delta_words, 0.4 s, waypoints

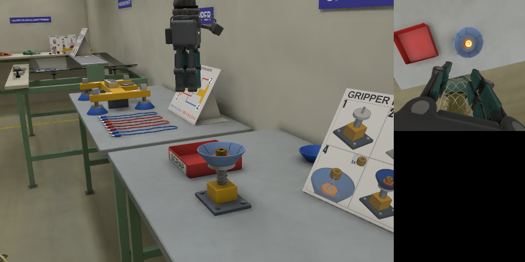R -25 150 981, -1 100 1, -17 1 -99, 43. Camera 458, -1 27 96, 100 3 0

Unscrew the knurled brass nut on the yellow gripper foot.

R right 76 down 106 near 17 cw 20 close 4
